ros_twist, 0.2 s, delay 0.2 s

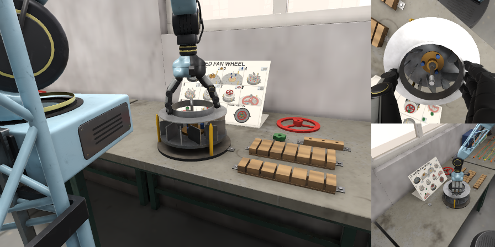R 569 -121 156, 1 0 -100, -33 94 0, 152, tips 0 -93 174, 30 76 178, 0 83 179, -30 76 179. Base. Camera -234 -378 400, 88 31 -35, 31 -95 -6

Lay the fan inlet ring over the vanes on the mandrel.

twist: {linear: {x: 0.004, y: -0.001, z: -0.024}, angular: {x: 0.00, y: 0.00, z: 0.00}}
gripper: {position: 0.138}
thumb: {thumb_x: 0.000, thumb_y: 0.000, thumb_z: 0.000}
index: {index_x: 0.000, index_y: 0.000, index_z: 0.000}
middle: {middle_x: 0.000, middle_y: 0.000, middle_z: 0.000}
ring: {ring_x: 0.000, ring_y: 0.000, ring_z: 0.000}
cmd_vel: {linear: {x: 0.000, y: 0.000}, angular: {z: 0.00}}
